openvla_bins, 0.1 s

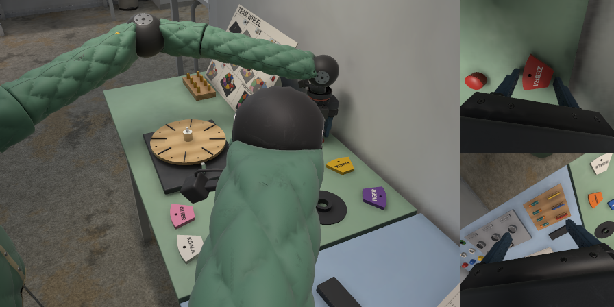R 47 146 503, 1 80 60, -15 -59 79, 110. L 256 -60 1214, 1 80 60, 99 -11 13, 69. Base. Camera 706, -1 -80 -60

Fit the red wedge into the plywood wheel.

128 128 128 128 128 128 255 128 129 129 128 128 128 160 128 128 128
